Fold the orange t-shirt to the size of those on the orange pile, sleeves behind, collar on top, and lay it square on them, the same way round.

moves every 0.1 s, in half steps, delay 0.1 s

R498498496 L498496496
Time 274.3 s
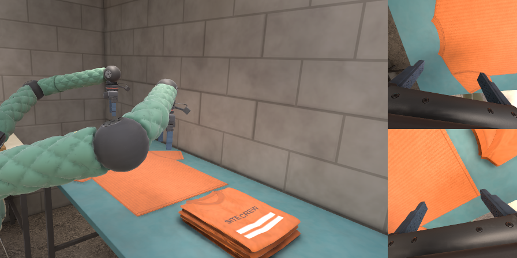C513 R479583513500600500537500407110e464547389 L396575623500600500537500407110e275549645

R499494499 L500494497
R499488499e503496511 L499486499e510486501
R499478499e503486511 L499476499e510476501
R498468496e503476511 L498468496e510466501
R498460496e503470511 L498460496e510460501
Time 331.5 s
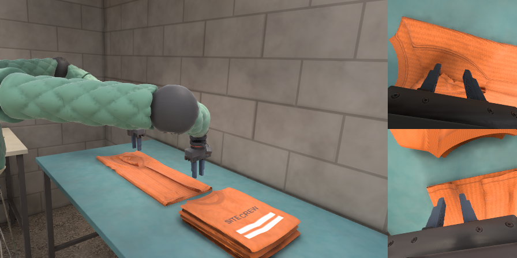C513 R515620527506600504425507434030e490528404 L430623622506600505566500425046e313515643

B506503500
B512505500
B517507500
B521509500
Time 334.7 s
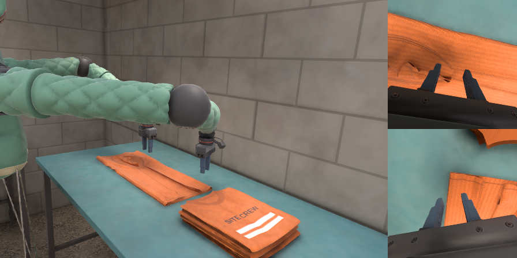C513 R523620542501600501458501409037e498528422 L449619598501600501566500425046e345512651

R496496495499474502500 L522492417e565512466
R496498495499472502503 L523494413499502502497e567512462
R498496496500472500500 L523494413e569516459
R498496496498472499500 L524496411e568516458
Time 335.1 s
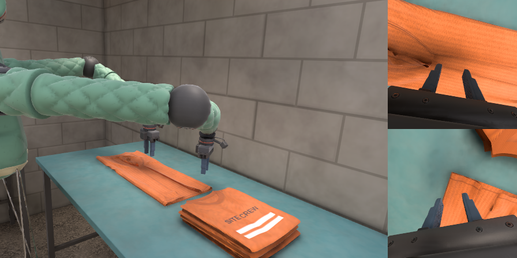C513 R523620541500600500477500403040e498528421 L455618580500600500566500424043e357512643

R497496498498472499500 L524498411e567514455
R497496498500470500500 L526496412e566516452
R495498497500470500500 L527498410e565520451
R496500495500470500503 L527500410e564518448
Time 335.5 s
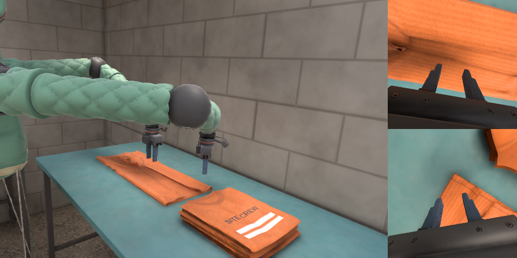C513 R523620541500600500498500400040e498528421 L461618561500600500566500424043e370513634

R498500496500468500500 L526502412e563518446
R498502496500470500500 L524504415e563522443
R497502498500470500500 L524504415e556524446
R495504497500470500500 L524506415e556526443
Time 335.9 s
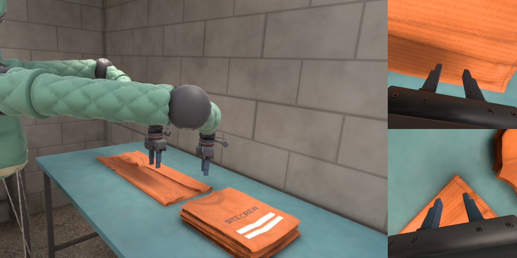C513 R523621540500600500518500402043e498528421 L466619545500600501566500425043e379514626

R495504497500470500500 L525506421e554528442
R497504498500472500500 L525506424e553530439
R497506498500472500500 L524508425e547528442
R495508497501474498500e502510516 L523512427e545528441
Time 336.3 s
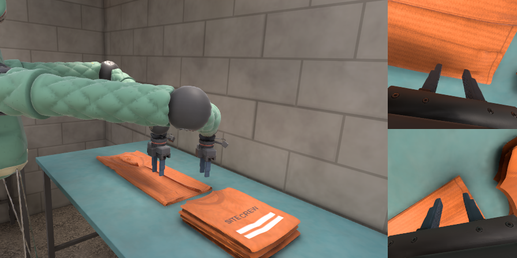C513 R522624539499600500542500409043e498530421 L472621525500600500566500424043e392518611

R495508497501474498500 L523510431e542528442
R497510498500476500500 L523512431e541530440
R496522495498478499500 L521526438e537540443
R497526498500480500500 L518534445
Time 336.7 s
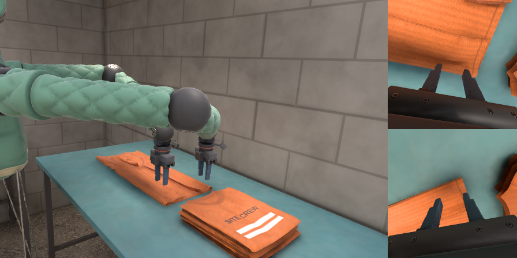C513 R522627538500600500557500418043e498530421 L478625511500600500566500424043e400522599

R495534497500482500500 L517542451
R495536497500484500500 L515542458
R496522500 L509528475
L501508491
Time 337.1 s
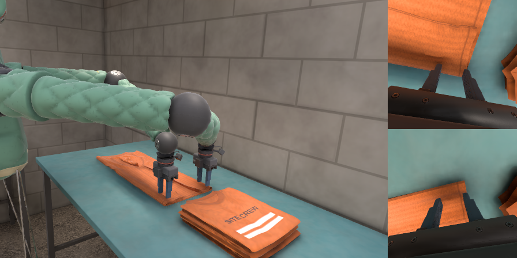C513 R522634538500600500566500425043e498533422 L481634503500600500565501424043e405529591

hold
R496496500
hold
hold
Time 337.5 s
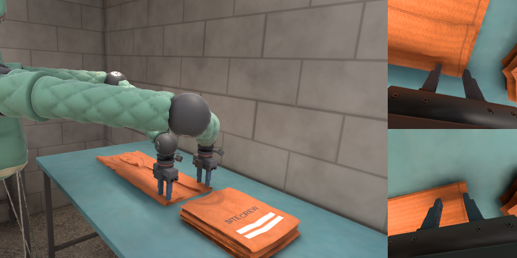C513 R522634538500600500566500425043e498533422 L481634503500600500565500424043e405529591

R499496497 L498496499
L498494499
hold
hold
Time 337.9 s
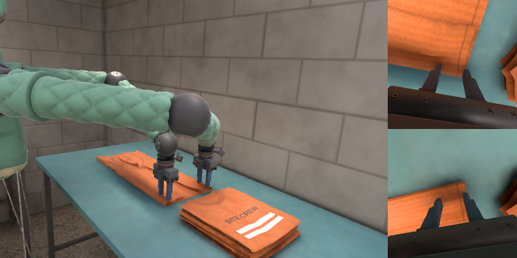C513 R522634538500600500566500425043e498533421 L481634502500600500565500424043e405529591

hold
R496500500 L496500502
R496506500 L497506505
R497512501 L496512507
R496512502 L496514507
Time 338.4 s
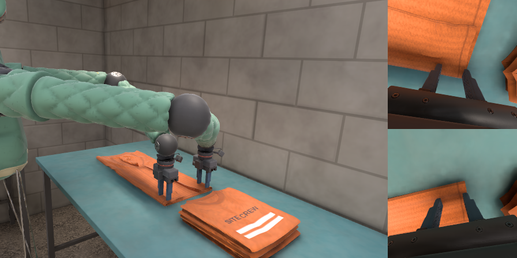C513 R522636538500600500566500425043e498534422 L481635503500600500566500424043e405530591

R496510502 L496512507
R496506502 L496506502
R497502501 L497504501
R497500501
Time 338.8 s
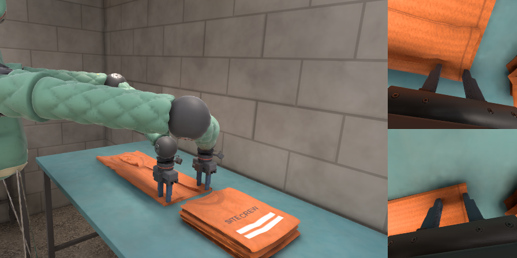C513 R521638538500600500566500425043e498535422 L481638504500600500566500424043e405531592

R498502499 L497502501
R497504501 L497502501
L497504501
R496502500
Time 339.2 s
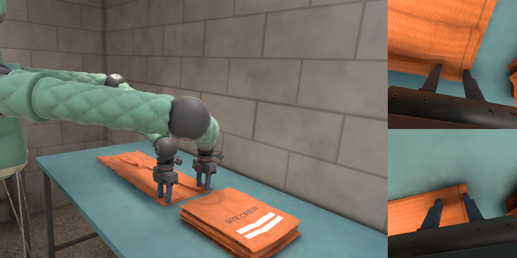C513 R522639538500600500566500425043e498536423 L481639504500600500566500424043e405532592

L497502501
hold
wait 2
R497502501500500500495 L496502500500498500495
R494502501 L494502501
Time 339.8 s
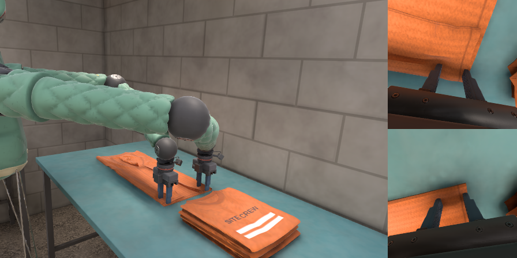C513 R522639538500600500566500425043e498536423 L481639504500600500566500425043e405532591

R493502503 L493502503500500500500
R492502505500498500495 L494502506500500500495
R492502505 L494502506
R493502503500500500495 L492500505500500500495
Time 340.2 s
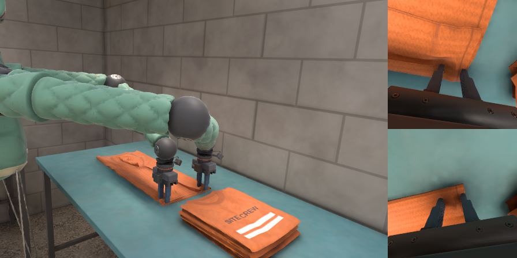C513 R521639539500600500566500425033e498536423 L481639505500600500566500425033e404532592

R493502503 L492502505
R493502503500500500495 L495502504500500500495
R492502505 L494500506
R493502503500500500495 L492502505500500500495
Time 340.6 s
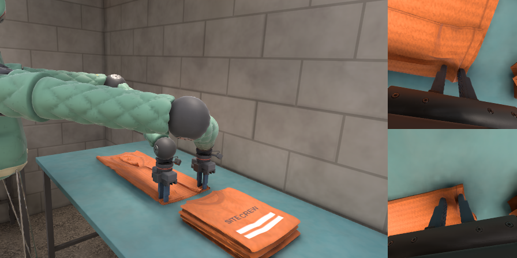C513 R520639539501600500566499425024e498536424 L480639505500600500566500425023e404532593

R493502503 L494502506
R493502503502500501495 L494500506500500500495
R492502505 L492502505
R493502503500500500495 L492502505500500500495
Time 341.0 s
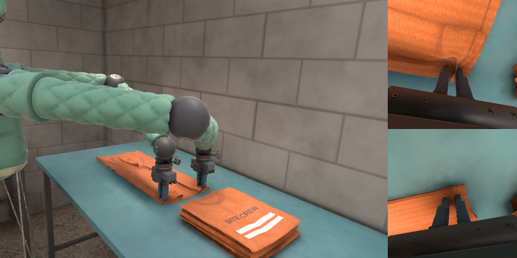C513 R520639540500600500566500425015e498536424 L479639506500600500566500425014e403532594

R493502503
R493502503500500500497 L494502506500500500497
hold
R494502501500500500497 L493502503500500500497
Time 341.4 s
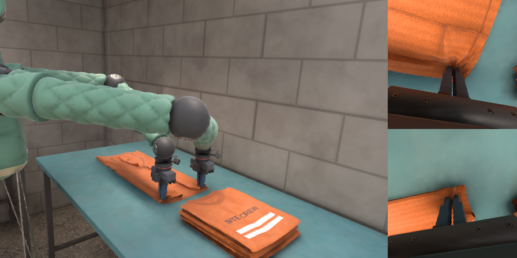C513 R519639541500600500566500425006e498536425 L479639507500600500566500425004e403532595

R496502500
hold
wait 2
R497504498500502500505 L497502501502500501505
hold
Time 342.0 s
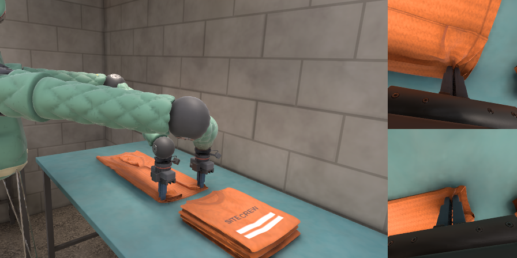C513 R519639541500600500566500425004e498536425 L479639507500600500566499425002e403532595

R497502498
hold
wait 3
R492482505499500502500 L491480503
R490460512 L486460507
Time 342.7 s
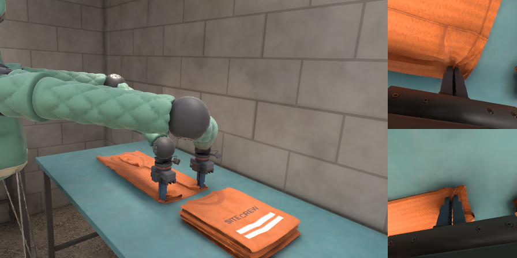C513 R519639541500600500566500425005e498536425 L479639507500600500566500425002e403531595

R486446517 L484448511
R485444516e501496513 L481446511e490476515
R484442518e504482524 L481442514e492474516
R482444517 L481444514500500500500e488476519
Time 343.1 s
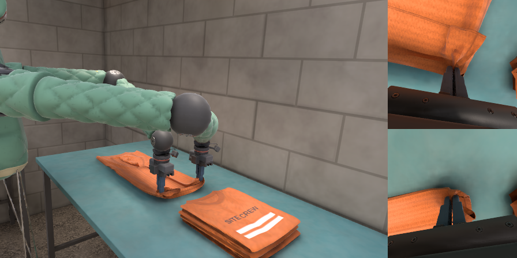C513 R517630544500600500566500425004e498533425 L476630509500600500566500425002e401526599

R482444521 L482444517498500499500e487480520
R479446522498498499500 L480446520e481476526
R477442525 L478444524498500499500
R474442526497500498500 L474442526498500499500
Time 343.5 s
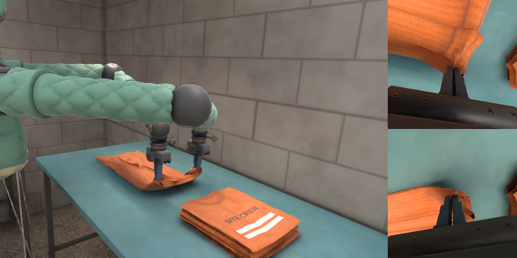C513 R513617549500600500566500425004e499527428 L472617513501600499566499425002e395516606

R474442526e502480537 L473442528497500498500
R472444529497500498500e502476542 L472444529
R469444533497500498500 L468446532497500498500
R469446533496500495500 L467448533497500498500
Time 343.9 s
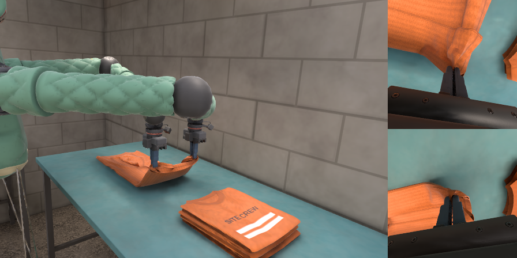C513 R508607554501600498566497425004e499522433 L467607519502600498566497425002e390510613

R467444536496500495500 L467444536497500498500
R465448537495500497500 L466448535497500498500
R463448538497500498500 L463450538495500497500
R463450538497500498500 L462450540495500497500e454484542
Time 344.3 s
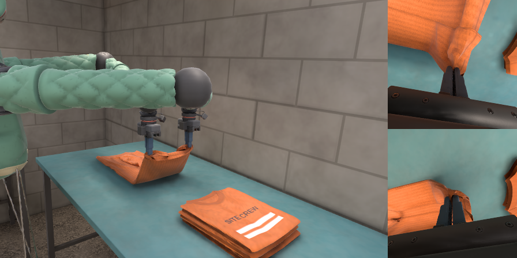C513 R501595563504600494566493425004e499516442 L460595527505600495566493425002e378504625

R461452539496500495500 L460452541497500498500
R460454541496500495500 L461454539498500496500
R461458542496500495500 L461460542496500495500
R460462543495500497500e490480567 L461464542495500497500
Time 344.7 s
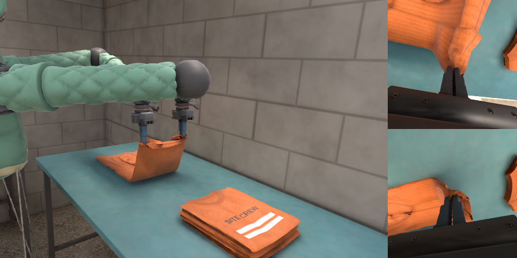C513 R493586571507599492566489425004e498511452 L452585536508599492565489425002e366499634

R459468545495500497500 L459468542495500497500
R459472542496500495500 L459474542495500497500e444502540
R460476541496500495500 L459476542495500497500e442502539
R461478542496500495500 L460478541495500497500
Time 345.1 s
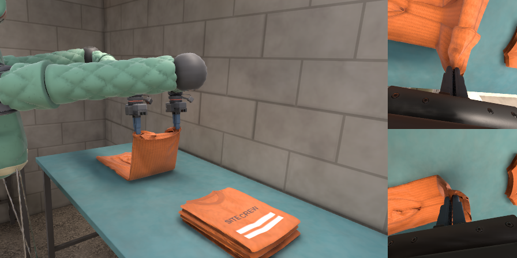C513 R485580581510599488565485426004e495506464 L444580545510599488565484426002e353497643

R461480542496500495500 L462482540495500497500
R461482542496500495500 L462484540495500497500
R462484540495500497500 L462486540496500495500
R463486538493500496500 L462486540496500495500e439514532
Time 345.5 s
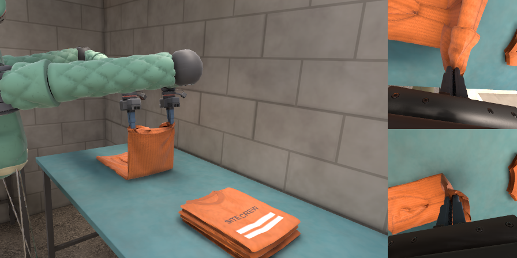C513 R478576590513598485565481426004e492503476 L436576554513598485565480426002e340498650

R462490537494500494500 L463490538495500497500e440514530
R463492536496500495500 L466490535495500497500
R477494521 L477494521
R491496506
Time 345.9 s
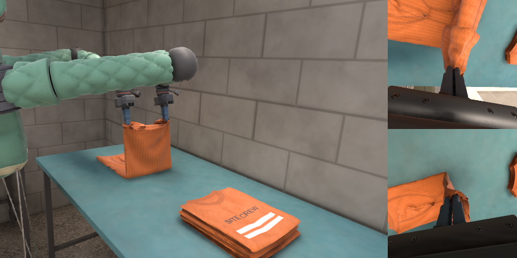C513 R471575597516597482564476427004e489502484 L430575561516597482564476427002e330499655

hold
hold
hold
hold
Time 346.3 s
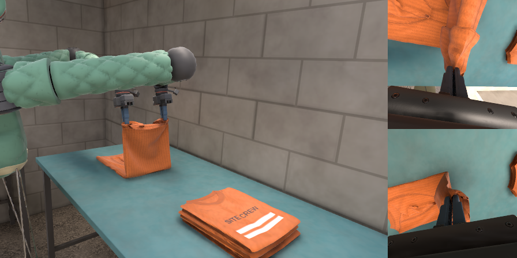C513 R470575598515597482564476427004e489502485 L429575562516597482564476427002e328499655

L497498498
hold
hold
hold
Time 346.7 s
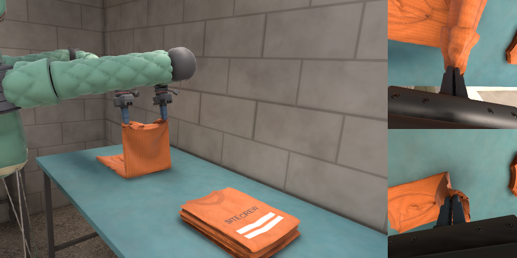C513 R470575598516597482564476427004e489502485 L429575562516597482564476427002e328499655

hold
hold
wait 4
R487498513498500499500 L486498510498500499500
R473500528496500495500 L474498526498500496500
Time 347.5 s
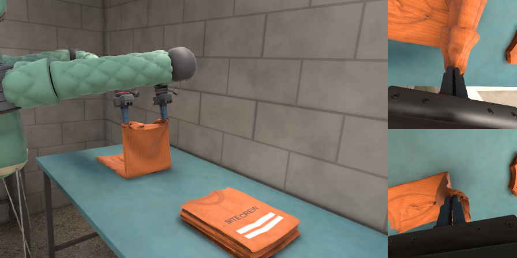C513 R470575598516597482564476427004e488502487 L429575562516597482564476427002e327500656

R463502538 L465500537496500495500
R463502538496500495500 L462502537495500497500
R465504537496500495500e471506564 L464506534495500497500e442524520
R468506534496500495500 L468508532496500495500e444524517
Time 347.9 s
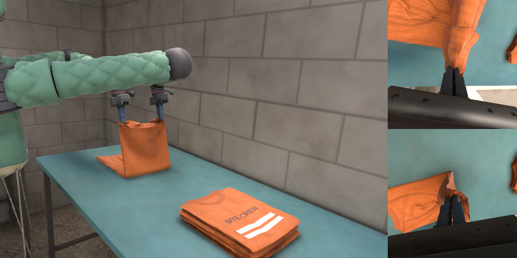C513 R463576606518596478563472428004e483501498 L422575570519596479563472428002e314504661

R467506536496500495500 L467508533496500495500e440526516
R467510536496500495500 L466510535495500497500e437530517
R465512537496500495500 L467512536495500497500e438532515
R465514537494500494500 L466514535494500494500e432534513
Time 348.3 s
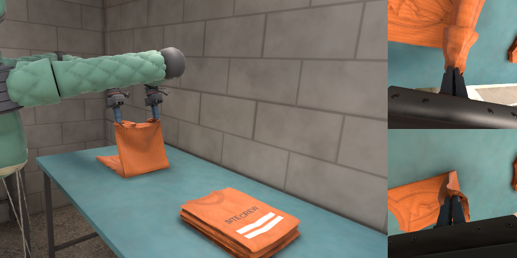C513 R456578614522594475562467429004e477502509 L415578578522594475562467429002e300508664

R465516537494500494500 L465516537494500494500e431534511
R463520538494500494500 L463520538494500494500e431534508
R465524537494500494500 L465526537493500496500
R466530535494500494500 L466530535493500496500
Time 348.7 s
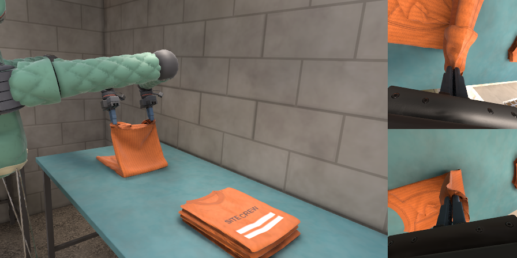C513 R448583623525592471561461431004e469505521 L407582587526592471561461431002e284514665

R467534533494500494500 L467532536494500494500
R467536533494498494500 L466536535494500494500
R467536533494498494500 L467538533494500494500
R467540533494500494500 L468542532494500494500
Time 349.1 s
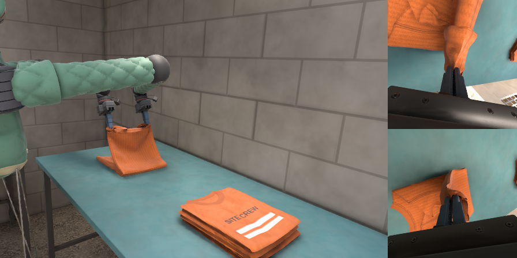C513 R442589630529590467559456432004e463508530 L401589594529590467559456432002e273520666

R472544529496500495500 L472542529495500497500e458528495
R476544527496500495500e448542552 L476544527495500497500e464524496
R478546524496500495500e449546550 L478546524e468526498
R477542521498500496500e451548550 L479546522498500496500e471526498
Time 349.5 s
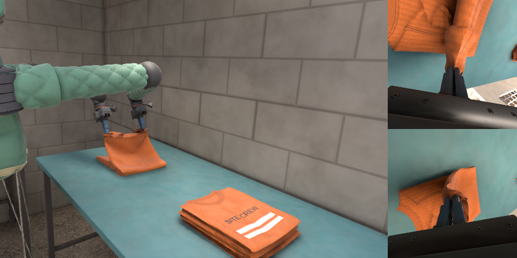C513 R435600638532587463557451435004e452517542 L394600602532587463557451434002e260527664

R479550518497500498500e450552544 L480550520496500495500e471532493
R481546519498500496500 L481546519495500497500e477528495
R482546517498498496500 L482546517497498498500e482526495
R484546514496498495500 L484546514498500496500e486526496
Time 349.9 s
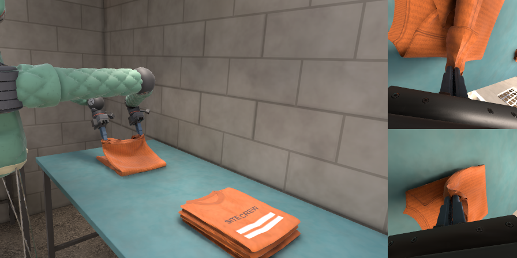C513 R431611643534585461556448436004e444524548 L390611607534585460556448436002e254532663

R487546513 L485546512498500496500e491522496
R485546512497500498500 L487546513497500498500
R489544510497500498500 L488544511497500498500
R487544509498500496500 L489546510498500496500
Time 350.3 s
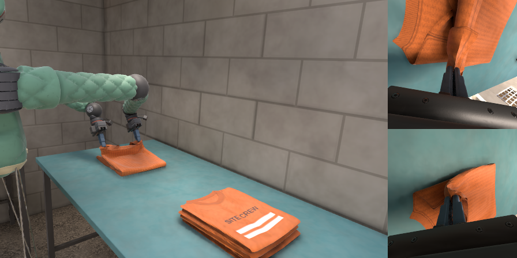C513 R428621647536583458555445438004e437532553 L387621610536583458555445437002e251536662

R491544506498500496500 L491544506498500496500
R491538506 L492540505
R494524501 L494524501498500499500
hold
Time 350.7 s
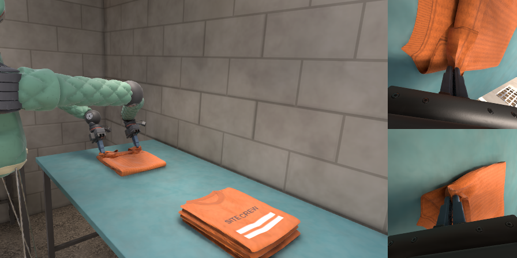C513 R426631649538582457554443438004e432538556 L385631612538582457554443438002e250540661

hold
R500496496 L500496496
hold
R499498497498500499500
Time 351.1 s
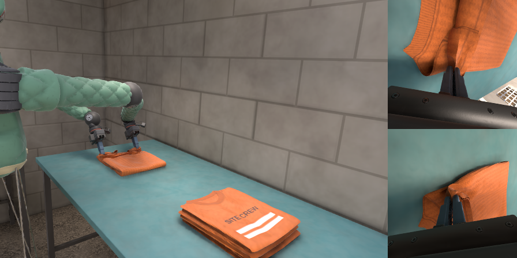C513 R426631648538582457554443438004e432538556 L385631612538582457554442438002e249540661

hold
L502498497
hold
hold
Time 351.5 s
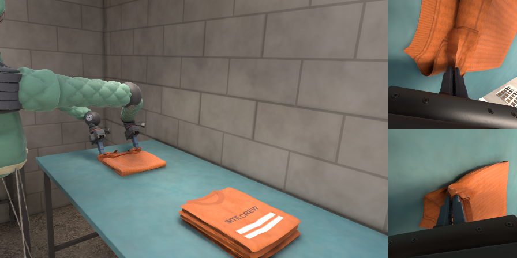C513 R426631649538582457554442439004e431539556 L385631612538582457554442438002e250540661

hold
hold
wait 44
R502496494502500501510 L500496496500500500510
R504494491502500501514 L502494494500498500516
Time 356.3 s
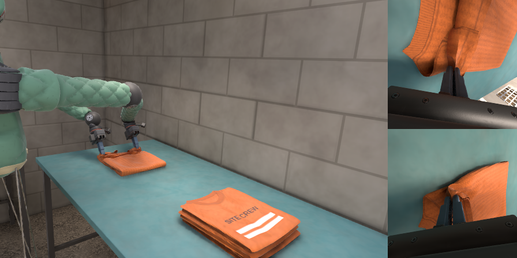C513 R426631649538582457554442439004e431539556 L385631612538582457554442438002e250540661

R504492491 L502494494
R500492496500500500514 L500494496502500501503
R495494504502500501500 L494494501
R488496511503500502500 L489496510502500504500e502494501
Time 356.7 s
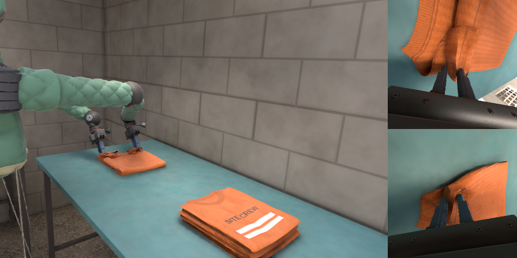C513 R427631648538582457554443438021e433538556 L385631612538582457554443438020e250539661

R479494518508500505500 L480496520509500508500
R473492523514500511500 L474492526514500511500
R473488528520500517500 L470488528518500516500
R472484529523500520500 L472482529523500520500
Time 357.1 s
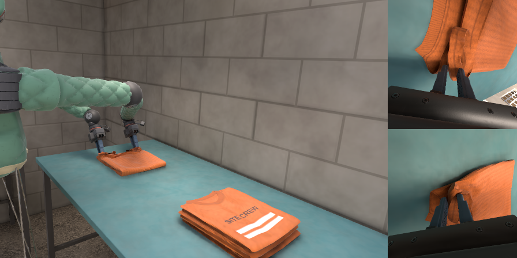C513 R422630653532587463557451434021e433538555 L381630617533587463558451435020e248536661

R477474525526500522500 L477472525527500524500
R483464515529500526500 L484464518529500526500
R495452504527500524500 L495454504527500524500e551466514
R504446493525500523505 L505448492525500523506
